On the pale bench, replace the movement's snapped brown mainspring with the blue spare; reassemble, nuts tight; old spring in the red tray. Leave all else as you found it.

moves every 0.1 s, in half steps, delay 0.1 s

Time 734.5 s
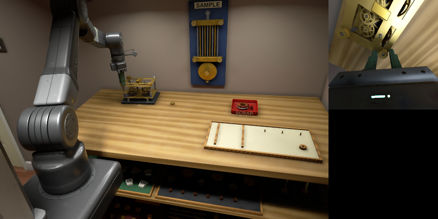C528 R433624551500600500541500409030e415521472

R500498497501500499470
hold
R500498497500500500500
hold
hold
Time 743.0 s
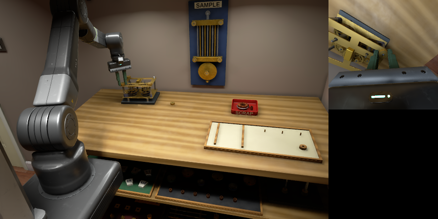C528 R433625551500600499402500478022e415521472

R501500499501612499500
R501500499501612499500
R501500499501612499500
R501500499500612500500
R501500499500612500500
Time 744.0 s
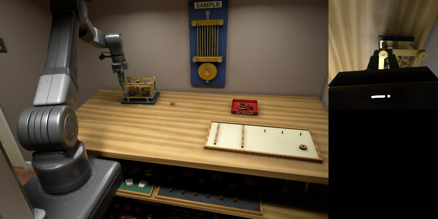C528 R433625551500600500528500596022e415521472

R501498499501612499500
R501498499501610499500
R501498499503596500500
R501498499501576501500
R501498499500552500500
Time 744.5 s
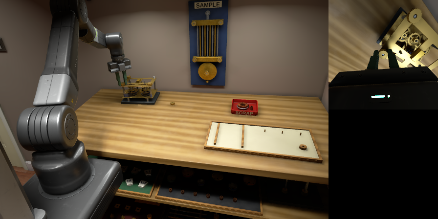C528 R433625551500600500593500538023e415521472

R501498499500536500500
hold
R501498496500506500500
hold
hold
R500498497500502500512
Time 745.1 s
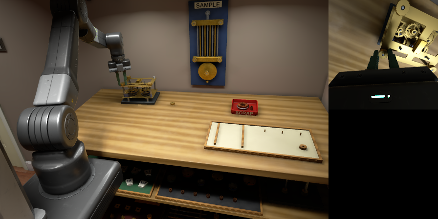C528 R432625551500600500597500523022e415521472

hold
hold
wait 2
R501500499
hold
hold
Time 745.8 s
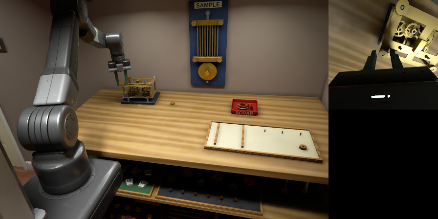C528 R433625551500600500598500522034e415521472

hold
R500486497
R503474497
R514464494501496499500
R530460490500490500500
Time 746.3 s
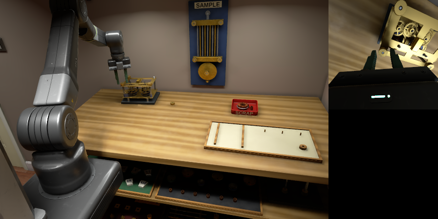C528 R434620551500600500597500523034e416519471

R557462484500470500500
R581468480500444500500
R591478475500420500500
R588486475500404500500
R584492477500394500500
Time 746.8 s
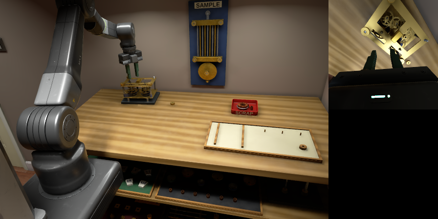C528 R454613546500600500569500572034e425515467

R579498478500392500500
R579504478500394500500
R579510478500394497500
R578516479500392497500
R575522479500392500500
